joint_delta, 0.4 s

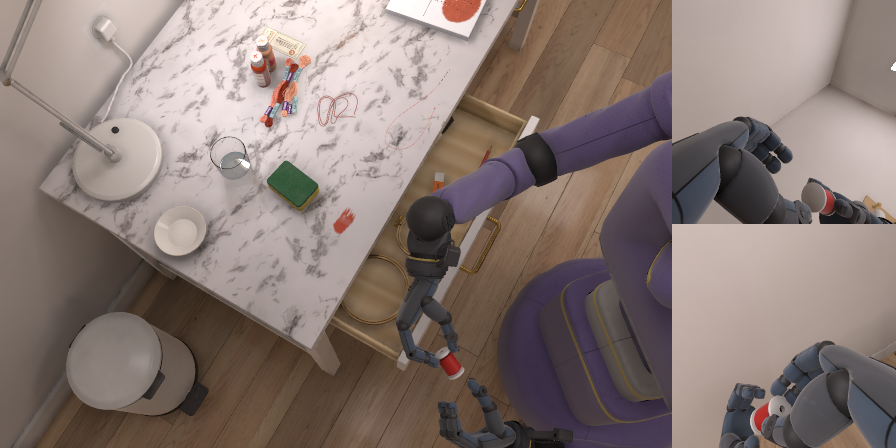R joints 44 13 -21 93 69 -70 46, 553 -27 995, -32 87 -37, 95 26 -18, 20, tips 17 20 106, 26 56 107, 7 56 107. L joints 17 4 -23 85 -11 32 108, 538 47 960, 24 -89 38, -84 -39 -38, 43, tips 17 -11 106, 26 -70 107, 7 -70 107. Torso joints 311. Camera 675 90 1976, -2 -34 -94, -97 25 -7

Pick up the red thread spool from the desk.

R500500500500500500500485t498520494i500485494m500491498 L496491495505497494491501t500500500i500500500m500500500
